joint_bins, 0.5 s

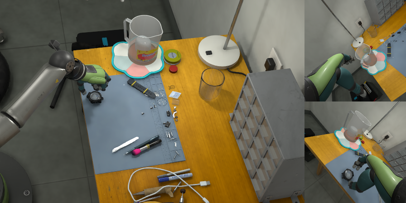R joints 32 12 -53 90 17 -68 27, 537 34 805, 0 -1 -100, 89 46 0, 43, tips 15 18 124, 23 76 126, 6 76 125, -10 40 66, -22 39 60. L joints 34 39 -22 108 33 -89 30, 575 279 980, 0 0 -100, -100 -3 0, 96, tips 15 12 123, 21 -106 124, 4 -106 125, -13 -107 122, -28 -104 102. Camera 565 -1006 2131, 10 59 -80, 99 -5 9

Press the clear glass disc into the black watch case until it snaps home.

119 133 126 133 123 133 130 116 128 128 128 128 128 128 128 128 128 128 128 128 128 128 128 128 128 128 128 128 128 128 255 128 128 128 128 128 128 128 128 128 128 128 128 128 128 128
